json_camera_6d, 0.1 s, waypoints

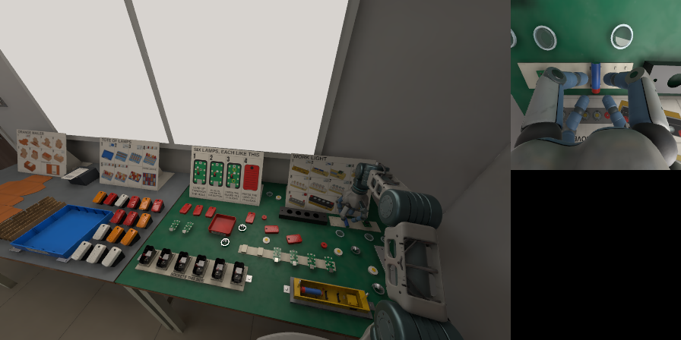R 455 223 840, 0 82 57, -58 -46 67, 44, tips 0 -32 157, 31 0 157, 0 31 158, -31 0 157. Base. Camera 711, 0 -82 -57
{"arm": {"position": [0.455, 0.223, 0.840], "rotation": [-0.817, 0.328, -0.474, -0.576, -0.464, 0.673], "gripper": 0.044, "thumb": [0.000, -0.032, 0.157], "index": [0.031, 0.000, 0.157], "middle": [0.000, 0.031, 0.158], "ring": [-0.031, 0.000, 0.157]}, "base": [0.000, 0.000, 0.000]}

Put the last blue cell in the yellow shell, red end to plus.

{"arm": {"position": [0.455, 0.234, 0.848], "rotation": [-0.817, 0.328, -0.474, -0.576, -0.464, 0.673], "gripper": 0.044, "thumb": [0.000, -0.031, 0.157], "index": [0.031, 0.000, 0.157], "middle": [0.000, 0.031, 0.157], "ring": [-0.031, 0.000, 0.157]}, "base": [0.000, 0.000, 0.001]}
